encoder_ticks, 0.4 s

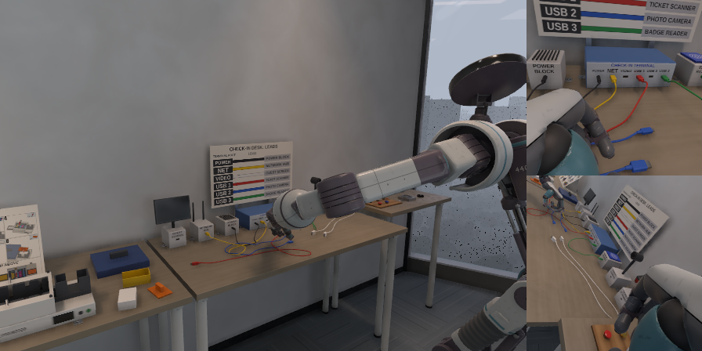R joints 61 95 -42 107 127 -49 -54, 593 -493 1087, 16 11 -98, 60 78 18, 9, tips 24 37 133, 26 80 135, 8 54 93. L joints 68 77 -69 93 112 -23 8, 696 448 852, 5 -58 -81, -100 -8 0, 9, tips 24 -37 133, 26 -79 135, 9 -54 93. Torso joints 481. Base. Camera -478 1378 1425, 81 -55 -18, -56 -83 0
2746,3127,1571,3266,3491,1485,1436,9,24,37,133,26,80,135,8,54,93,2818,2919,1266,3107,3319,1789,2141,9,24,-37,133,26,-79,135,9,-54,93,481,0,0,2048

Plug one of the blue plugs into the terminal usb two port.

2746,3127,1571,3265,3491,1485,1435,9,24,37,133,26,80,135,8,54,93,2849,2911,1224,3108,3291,1809,2180,9,24,-37,133,27,-79,135,9,-54,93,481,0,0,2048
